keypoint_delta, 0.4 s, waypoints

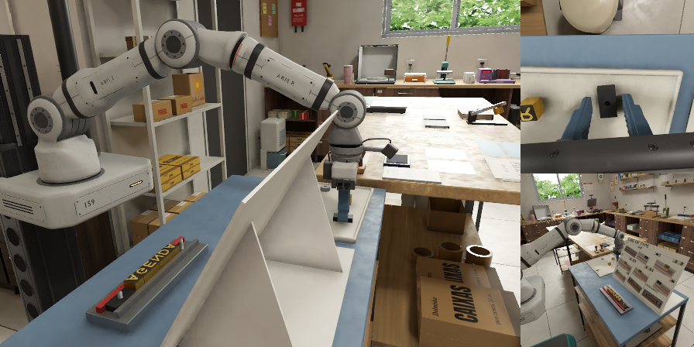R 172 338 739, 0 100 0, -28 0 -96, 37. Base. Camera 364, -1 31 95, 100 3 0

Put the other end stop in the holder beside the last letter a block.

R499501500490501465511501536 B500500500
